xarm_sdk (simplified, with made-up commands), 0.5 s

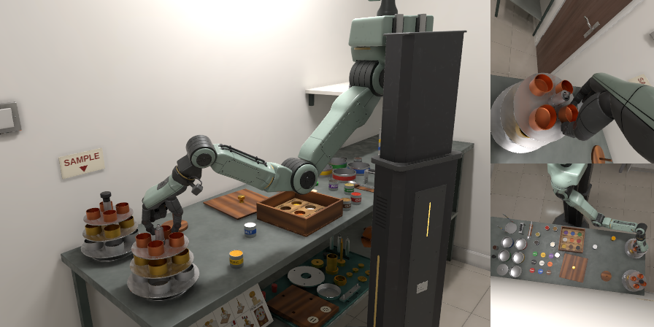R 115 720 156, 19 -8 -98, 38 92 0, 25, tips 20 26 149, 20 85 150, 8 54 76, -13 51 67. Camera -949 967 657, 86 -42 -28, -44 -89 -4
arm.set_servo_cartesian([115.2, 720.1, 156.0, 179.9, 11.9, 157.4])
arm.set_gripper_position(181)
arm.move_thumb(19.6, 26.0, 148.7)
arm.move_index(19.7, 84.9, 149.9)
arm.move_middle(8.2, 54.3, 75.8)
arm.move_ring(-13.4, 51.3, 67.3)

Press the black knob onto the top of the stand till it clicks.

arm.set_servo_cartesian([117.4, 718.5, 255.1, 179.9, 11.3, 154.1])
arm.set_gripper_position(255)
arm.move_thumb(19.5, 19.8, 148.7)
arm.move_index(19.7, 92.2, 149.9)
arm.move_middle(8.2, 53.9, 84.6)
arm.move_ring(-13.4, 49.7, 75.1)
